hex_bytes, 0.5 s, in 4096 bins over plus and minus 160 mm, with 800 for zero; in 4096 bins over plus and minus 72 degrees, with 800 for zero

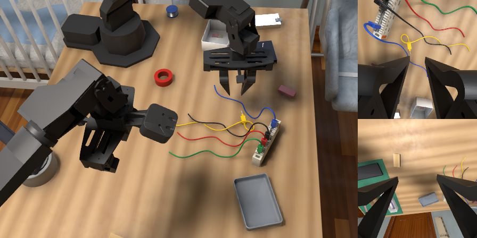R -155 596 363, -1 100 1, 24 -1 97, 66. L 78 719 600, -2 100 -5, -100 -1 4, 26. Camera 833, -6 81 59, 100 8 0

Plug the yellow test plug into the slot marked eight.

8008008008008008000008136F9AC27FF8177129B2
